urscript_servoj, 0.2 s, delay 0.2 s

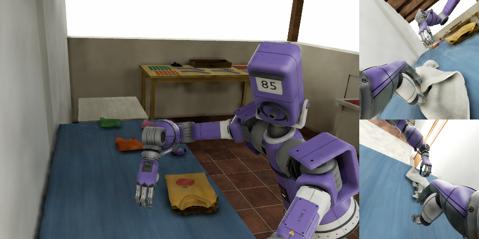R joints 95 46 -58 108 83 -71 -10, 506 -87 932, 0 0 -100, 42 91 0, 32, tips 15 23 124, 21 70 126, 4 70 125, -12 71 121. L joints 95 40 -70 47 142 -70 -94, 615 193 846, 10 -47 -88, -17 86 -48, 30, tips 15 -24 125, 21 -69 126, 4 -70 125, -13 -70 121. Torso joints 374. Base. Camera 696 855 1560, -27 -91 -32, -96 27 5
servoj([1.6604, 0.8018, -1.0209, 1.8868, 1.4469, -1.2345, -0.1687]) # right
rq_move(169) # right
set_thumb([0.015, 0.023, 0.124]) # right
set_index([0.021, 0.070, 0.126]) # right
set_middle([0.004, 0.070, 0.125]) # right
set_ring([-0.012, 0.071, 0.121]) # right
servoj([1.6500, 0.7025, -1.2279, 0.8192, 2.4804, -1.2277, -1.6457]) # left
rq_move(174) # left
set_thumb([0.015, -0.024, 0.125]) # left
set_index([0.021, -0.069, 0.126]) # left
set_middle([0.004, -0.070, 0.125]) # left
set_ring([-0.013, -0.070, 0.121]) # left
set_torso([0.374])
set_base([0.000, 0.000, 0.0000])

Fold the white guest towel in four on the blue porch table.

rq_move(170) # right
set_index([0.021, 0.071, 0.125]) # right
servoj([1.6092, 0.6953, -1.1507, 0.8312, 2.4309, -1.2350, -1.6260]) # left
rq_move(175) # left
set_thumb([0.015, -0.024, 0.124]) # left
set_index([0.021, -0.069, 0.125]) # left
